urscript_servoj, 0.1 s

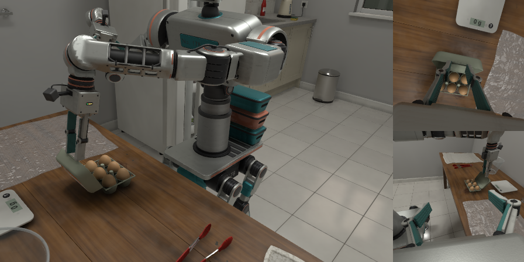R joints 36 43 14 138 -109 104 -62, 446 -206 288, 30 86 -41, 94 -19 29, 144. L joints 107 9 -86 47 -130 104 5, 797 129 146, 21 -1 -98, -1 -100 1, 40. Torso joints 187. Camera 1125 868 602, -66 -59 -45, -68 73 5
servoj([0.6240, 0.7452, 0.2459, 2.4045, -1.8992, 1.8068, -1.0876]) # right
rq_move(0) # right
servoj([1.8607, 0.1508, -1.5012, 0.8123, -2.2689, 1.8135, 0.0855]) # left
rq_move(184) # left
set_torso([0.187])

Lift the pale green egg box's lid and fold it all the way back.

servoj([0.6229, 0.7444, 0.2471, 2.4035, -1.8978, 1.8068, -1.0892]) # right
servoj([1.8410, 0.0271, -1.5021, 0.5400, -2.2494, 1.7605, -0.0374]) # left
rq_move(166) # left
